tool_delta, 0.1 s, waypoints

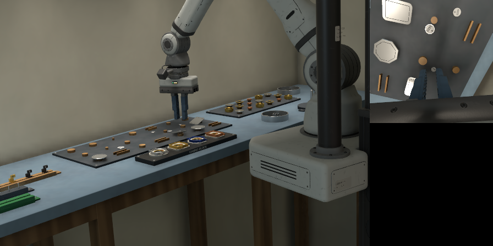R -40 421 1851, 0 100 0, -91 0 42, 16. Camera 454, -2 23 97, 100 6 0

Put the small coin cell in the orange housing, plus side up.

R497504508500500504500
